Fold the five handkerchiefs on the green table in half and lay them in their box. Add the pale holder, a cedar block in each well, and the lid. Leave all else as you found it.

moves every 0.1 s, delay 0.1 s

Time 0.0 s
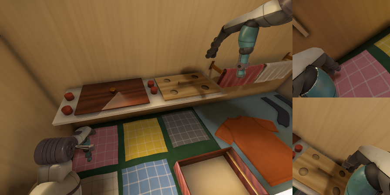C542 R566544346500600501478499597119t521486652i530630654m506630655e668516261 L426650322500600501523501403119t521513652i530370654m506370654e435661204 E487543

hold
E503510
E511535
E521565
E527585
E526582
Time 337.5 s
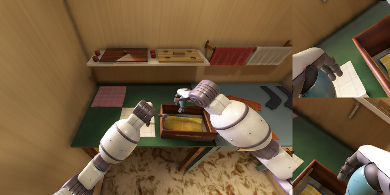C544 R549631363500600502500498600035t522531653i530587654m506587654e631620267 L501657363500600502500502400083t521494654i530391655m506390655e425652263 E500546

R458504500t500495501i500502501m500501501e469515520 L458497501t500490500i500511500m500511500
R465503499i500505501m500503501e473512517 L465500501t500490500i500511500m500511500
R474502499 L474500500t500491500i500511500m500511500
R484502499 L484500500t500491500i500505500m500506500
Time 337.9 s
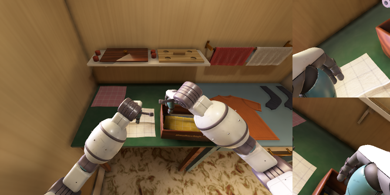C544 R533632363500600502500498600035t522530653i530586655m506586655e620626275 L486656363500600501500501400057t522481654i530405655m506403655e414650259 E500546

R492501500 L492500500t500492500i500505500m500506500
Lt500497500m500504500
Li500502500m500501500
Lt500495499i500504499m500503499
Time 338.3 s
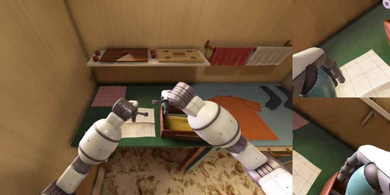C544 R529633363500600502500498600037t522529653i530587655m506587655e616627277 L481656363500600501500501400040t522472654i530413655m506412655e411650258 E500546

Lt500498500i501500500m500501500
Li500499500m500501500e510506495
L501500500e522511489
Le530514485
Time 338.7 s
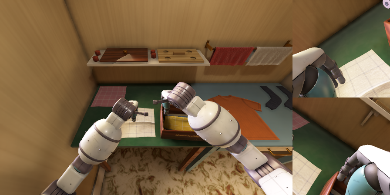C544 R529633363500600502500498600037t522529653i530587655m506587655e616627277 L481655363500600501500501400036t522470653i530414655m506413655e412650257 E500546

Le532512485
Le527510486
Le516506492
L499501500
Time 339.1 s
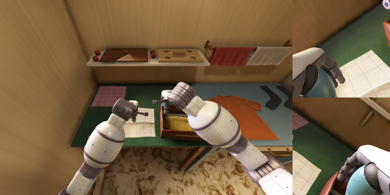C544 R529633363500600502500498600037t522529653i530587655m506587655e616627277 L481655363500600501500501400037t522471654i530413655m506413655e423655252 E500546

hold
hold
hold
R493500500 L494500500
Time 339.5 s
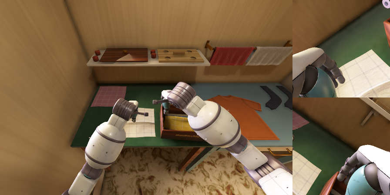C544 R529633363500600502500498600037t522529653i530587655m506587655e616627277 L481656363500600501500501400037t522471654i530413655m506413655e425656251 E500546

R485501500 L486500499
R476503500 L478500499
R471507499 L474500499
R468511499 L472500499
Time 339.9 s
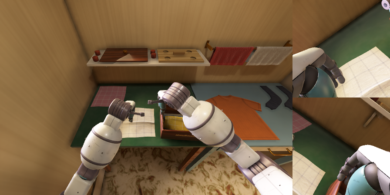C544 R522634363500600502500498600037t522529653i530587655m506587655e612629279 L475656363500600501500501400037t522471654i530413655m506413655e422655250 E500546

R469515499 L473501498
R473522499e482509502 L476503498
R478529499 L481505499
R485533499 L487506499
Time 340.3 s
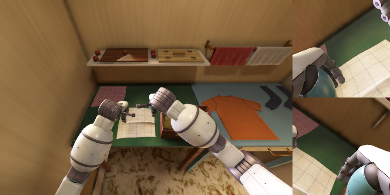C544 R510641362500600502500498600037t522529653i530587655m506587655e603633282 L465656362500600501500501400037t522471654i530413655m506413655e415654246 E500546

R490535499 L493507499
R495534499 L497508500
R499532500e503506487 L499508500
R500526500e504504490 L500507500
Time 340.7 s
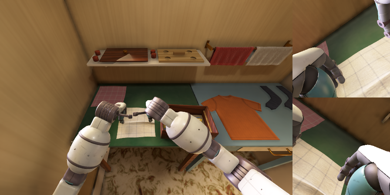C544 R506654362500600502500498600037t522529653i530587655m506587655e600637277 L462659362500600501500501400037t522471654i530413655m506413655e412654244 E500546

R501519500e503503493 L500505500
R500510500e501502495 L500503500
R500504500e500500498 L500501500
hold
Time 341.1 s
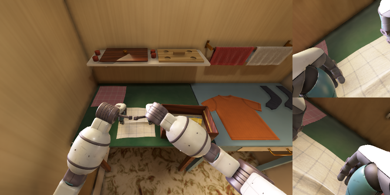C544 R507661362500600502500498600037t522529653i530587655m506587655e601638274 L462661362500600501500501400037t522471654i530413655m506413655e412654243 E500546

hold
hold
R500502500 L500503500
R500506501 L500506500
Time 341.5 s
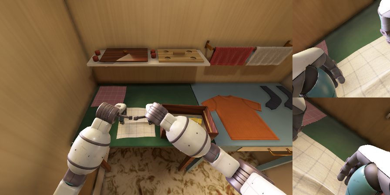C544 R507661362500600502500498600037t522529653i530587655m506587655e601638274 L462661362500600501500501400037t522471654i530413655m506413655e412654243 E500546

R500508500 L500509500
R500508501 L501508500
R500507500 L501508501
R500507500 L500507501
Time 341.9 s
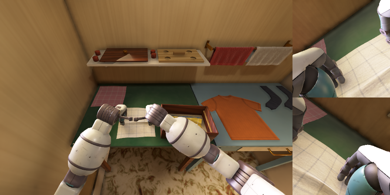C544 R507664362500600502500498600037t522529653i530587655m506587655e601639273 L462664362500600501500501400037t522471654i530413655m506413655e412655241 E500546

R500505500 L500505500
hold
R500501500499500500500 L500502500
Lt500501500
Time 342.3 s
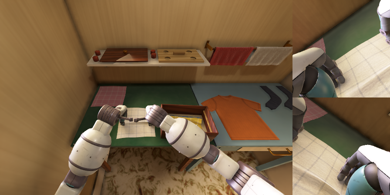C544 R507666362500600502500498600037t522529653i530587655m506587655e601639272 L462666362500600501500501400036t522470654i530413655m506413655e413655241 E500546

Rt499500500
Rt500503500i500496500m500496500 Lt500497500i500503500m500504500
Rt500509499i500495499m500497499 Lt500496499m500501499
Rt501517496i500490498m500495498 Lt501488498i500507499m500504499
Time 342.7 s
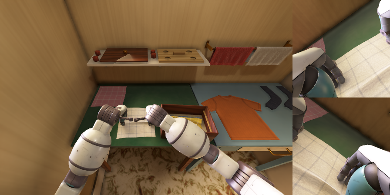C544 R507666362500600501500499600034t522530653i530585655m506585655e600639273 L462666362500600501500501400035t522470654i530414655m506415655e413655241 E500546

Rt502522495i500488497m500493498 Lt501480495i500511497m500506498
Rt502520494i500488497m500493498 Lt501482495i500511497
Rt501514495i500490497m500494498 Lt502481494i500513496m500507498
Rt498485505i500506503m500502502 Lm500505499
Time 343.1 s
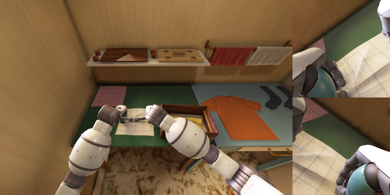C544 R507666362500600501500499600000t524554648i530571651m506578652e601639272 L462666362500600501500501400008t522451649i530425652m506421653e413655240 E500546

Rt498487505i500507503m500503502 Lt501492498i500507498m500505499
Rt498484505i500508503m500503502 Lt500497500i500504500m500503500
Lt500501502i500502501m500501501
Lt499504502i500500501
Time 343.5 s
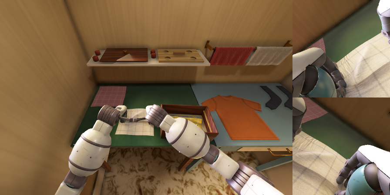C544 R507666362500600501500499600018t521540653i530578654m506580654e601639272 L462666362500600501500501400000t523445648i530429652m506426652e413655240 E500546

Rt500497500 Lt499507503i500499501m500500501
Lt499514504i500494502m500498502
Lt499515503i500492502m500495501
R500500500 Lm500495501
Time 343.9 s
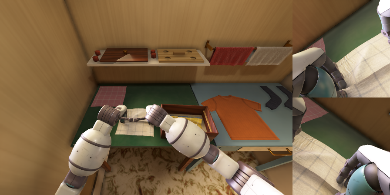C544 R507666362500600501500499600022t521536653i530579655m506580654e601639272 L462666362500600501500501400008t522454652i530426653m506425654e413655240 E500546

Lt500509501i500494501
Lt500506501
Lt500505501i500496501
Rt500501500
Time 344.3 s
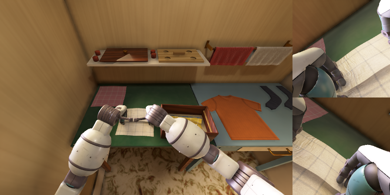C544 R507666362500600501500499600023t521536653i530579655m506580654e601639272 L462666362500600501500501400023t521464653i530420655m506421654e413655241 E500546

Lt500503501
Ri500498500 Lt500501501i501500500m500501500
Rt500504500i500495500m500496500 Lt500496500i500505500m500504500
Ri500494500 Lt500494500i500506500m500505500
R500501500t500504500i500494499m500496500 Lt500494500i500506500m500505500
Rt500504500i500494499m500496500 Lt500494500i500506500m500505500
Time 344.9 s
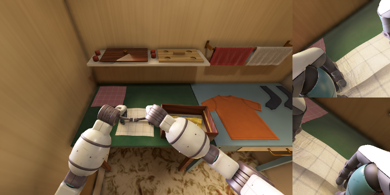C544 R507666362500600501500499600015t521540653i530575655m506576654e601639273 L462666362500600501500501400018t521463654i530424655m506425654e413655241 E500546

Ri500495500m500496500 Lt500493499i500506499m500505500
Rt500504500m500496500 Lt500493499i500506499m500505500
Rt500504500i500496500m500496500 Lt500493499i500506500m500505500
Rt500504500i500495500m500496500 Lm500505500
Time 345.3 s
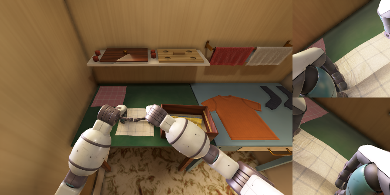C544 R507666362500600501500499600007t521543653i530569655m506572654e601639273 L462666362500600501500501400005t521456653i530431654m506431654e413655241 E500546

Rt500505500i500495500m500495500 Lt500495500i500505500m500505500
Rt500505500i500495500m500495500 Lt500496500i500506499m500505500
Rt500506500i500495499m500495500 Lt500496500i500506499m500505500
Rt500507499m500495500 Lt500494500i500504499
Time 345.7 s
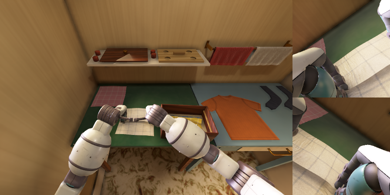C544 R507666362500600501500499600000t521546654i530565655m506567655e601639273 L462666363500600501500501400000t521453654i530435655m506437655e413655241 E500546

Rt500503499m500494500 Lt501491497i499507497m500503498
Rt501512496i499492497m500497498 Lt502480493i499515494m501506496
Rt502522493i499486495m501495497 Lt503472488i498522491m501510495
Rt503531488i499481492m501493495 Lt503471488
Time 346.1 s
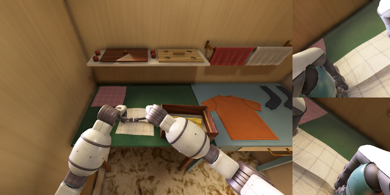C544 R507666362500600501500499600000t521546654i530564655m506564655e601639273 L462666362500600501500501400000t521451654i531435655m506439654e413655241 E500546

Ri499480492
Lt503472489
hold
hold
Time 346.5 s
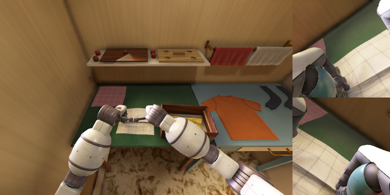C544 R506666362500600501500499600000t517548653i525562654m506564654e600639273 L462666362500600501500501400000t522451654i533437655m506440654e413655241 E500546

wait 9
R501500501 L500500500
R501498501 L500498500
R501495501 L500495501
R501492500501500500500 L500492501
R500490500 L500490500
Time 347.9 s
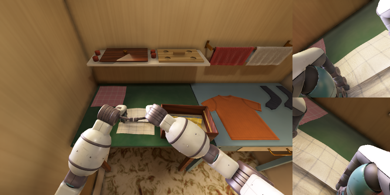C544 R506665362500600501500499600000t517548653i526562654m506564654e600639273 L462665362500600501500501400000t522450654i533437655m506440654e413655241 E500546

R500490499 L500490500
R500489500 L500490500
R500490500 L500491500500501500500
R500493500500499500500 L500492500
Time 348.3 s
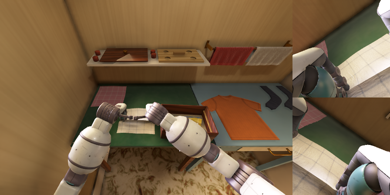C544 R506661362500600502500498600000t517548653i526562654m506564654e600639274 L462661362500600501500501400000t522450654i533437655m506440654e413654243 E500546

R500495500 L500494500
hold
hold
hold
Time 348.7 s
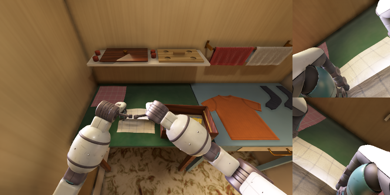C544 R506658362500600502499498600000t517548653i526562654m506564654e600638275 L462658362500600502499502400000t522450654i533437655m506440654e413654244 E500546

hold
R500495500 L500495500
R500489500 L500489500501500500500
R501482501501500500500 L501482501
R501479501e502494509 L501478501501501500500
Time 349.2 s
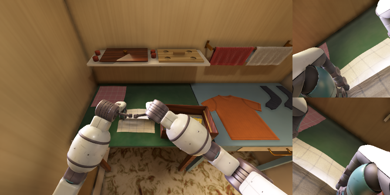C544 R506656362500600502499498600000t517548653i526562654m506564654e600638275 L462656362500600502499502400000t522450654i533437655m506440654e413654245 E500546

R502475501501500500500 L502474501
R502472502 L501472501501500500500
R502472501501499500500 L502472502
R503472502 L502471502501500500500
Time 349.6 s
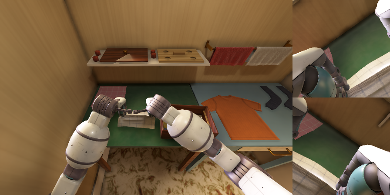C544 R507646363500600504499496600000t517548653i526562654m506564654e600636279 L463646363500600503498503400000t522450654i533437655m506440654e413653250 E500546

R503472502 L503472502501500500500
R503472502501500500500 L503472502
R504473502e500491514 L504473502
R504476502e501490514 L504475502501500500500
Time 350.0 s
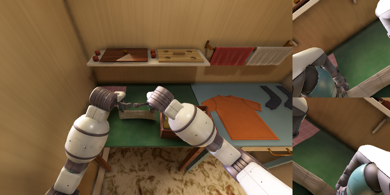C544 R508635364499600505498495600000t517548653i526562654m506564654e600633284 L464635364500600505499505400000t522450654i533437655m506440654e415651258 E500546

R503480502 L504480502
R502485501 L502485501
R501492500 L501492501
hold
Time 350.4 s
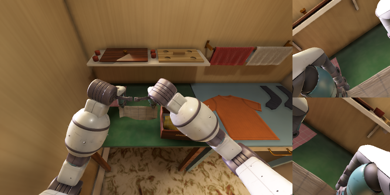C544 R509626364499600506498494600000t517548653i526562654m506564654e600630288 L465626364500600506499506400000t522450654i533437655m506440654e416649264 E500546

hold
hold
hold
hold
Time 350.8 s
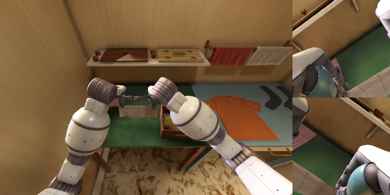C544 R509626364500600506498494600000t517548653i526562654m506564654e600630288 L465626364500600506499506400000t522450654i533437655m506440654e417649265 E500546

hold
hold
hold
hold
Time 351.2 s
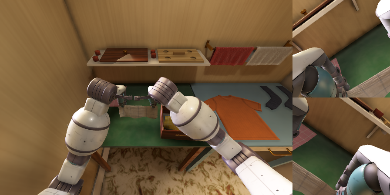C544 R509626364500600506498494600000t517548653i526562654m506564654e600630288 L465626364500600506499506400000t522450654i533437655m506440654e417649265 E500546

hold
hold
hold
hold
hold
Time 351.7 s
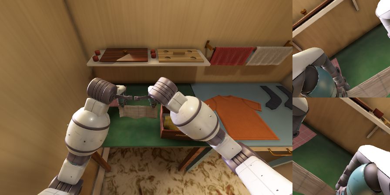C544 R509626364500600506498494600000t517548653i526562654m506564654e600630288 L465626364500600506499506400000t522450654i533437655m506440654e417649265 E500546

hold
R500494500501500500500 L500494499
R501487500 L500488499
R501480499 L501480499501500500500
R501477499 L501477499
R502476498501501500500 L502475498
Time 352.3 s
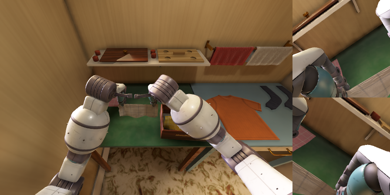C544 R510621364499600507498493600000t517548653i526562654m506564654e599628290 L465621364500600506499506400000t522450654i533437655m506440654e417648267 E500546

R503476498 L503476498501500500500
R505479497501500499500 L505479497
R507482496 L507482497501501500500
R513485495501500500500e510492502 L513485496501501500500
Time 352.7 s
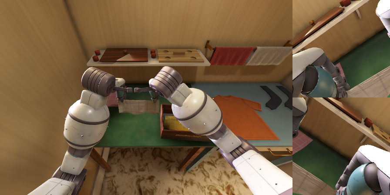C544 R511612363500600508499492600000t517548653i526562654m506564654e598626294 L467612363500600508499508400000t522450654i533437655m506440654e419645274 E500546

R519486495501501500500 L520486496
R526488494501501500500 L526488495501500500500e512494514
R529491494 L528491495e504492515
R528494494 L527494495501501500500e497490515
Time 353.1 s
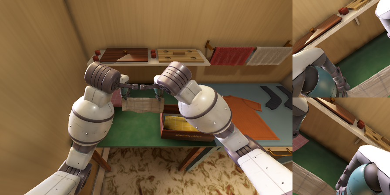C544 R518606361500600510499490600000t517548653i526562654m506564654e603623294 L474606361500600509498509400000t522450654i533437655m506440654e423644280 E500546

R526498494500501500500 L526497495500501500500e501493513
R525500495 L525499496e508496510
R525500495 L525500496e506495510
R526499495 L526500496500501500500e500491513
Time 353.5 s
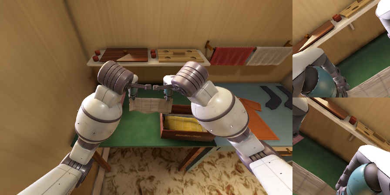C544 R529605359500600510500490600000t517548653i526562654m506564654e613622288 L485605359500600510497510401000t522450654i533437655m506440654e425641285 E500546

R526500495500501500500 L525500496e501492513
R525500496 L525500497e504492513
R525500496 L526499497e508493512
R527499496 L526499497500501499500e504490514
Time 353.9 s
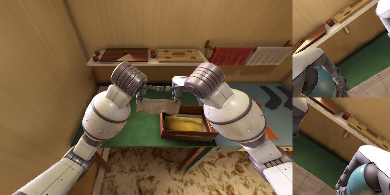C544 R539605357500599510501490599000t517548653i526562654m506564654e621620281 L495605358500600510496510401000t522450654i533437655m506440654e425637290 E500546

R527500495 L527500496e496484519
R526500495500501500500 L526500496e490479523
R526500495 L525499496500501500500e492477524
R526500496 L525500496e496478522
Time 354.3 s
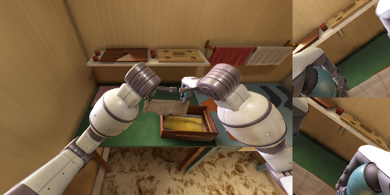C544 R550604355500599510501490599000t517548653i526562654m506563654e630618273 L506604356500599510496510401000t522450654i533437655m506440654e425631298 E500546

R526501495 L525500496e499480521
R526499495500501500500 L526499496e502480520
R526501494 L526500496e504482519
R527500494 L526500495500501499500e508483518
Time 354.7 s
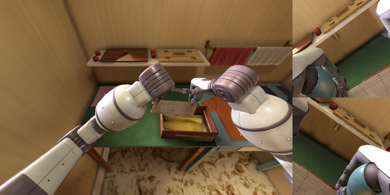C544 R560605353500600510502490599000t517548653i526562654m506563654e638615264 L516605355500600510495510401000t522450654i533437655m506440654e424623306 E500546

R528501493500501500500 L527501495e511485517
R529501493 L529501494e515486515
R530502493500501500500 L530501494500501500500e518488513
R529504492 L529503493e518491509
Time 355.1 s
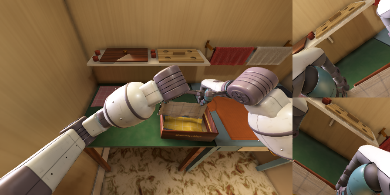C544 R571605350500599510503490599000t517548653i526562654m506563654e646610253 L527605353500599510494510401000t522450654i533437655m506440654e429616313 E500546

R526504492 L525504493e516494507
R520505491500501500500 L520504493500501499500e512495505
R514507490 L514507491e506496505
R509512489 L509511489e499494505
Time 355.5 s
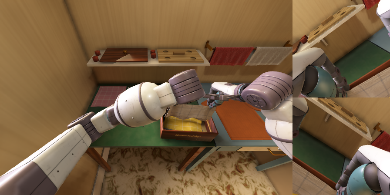C544 R581607347500600510504490599000t517548653i526562654m506563654e652606241 L537607350500600510493510401000t522450654i533437655m506440654e435613317 E500546

R507516487 L506517487e493492505
R505522486 L504521487e489490505
R503525485 L503524486e488491504
R501525486 L501525486e488492503
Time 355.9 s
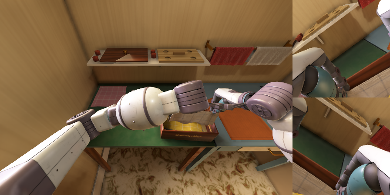C544 R585613342500600510505490599000t517548653i526562654m506563654e654606230 L541613345501599510492510401000t522450654i533437655m506440654e433610319 E500546

R501524487 L500524487e491499499
R500524489 L499524489e493506495
R500525491 L500525491
R500525494 L500525494
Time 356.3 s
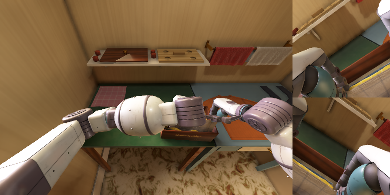C544 R585623337500600510505490599000t517548653i526562654m506563654e652609220 L541623340501599510492510401000t522450654i533437655m506440654e430609319 E500546

R500525497 L500525497
R500524503 L499524504
R500522511 L499522511e493503496
R500519518501500500500 L499519518501500500500e492499498
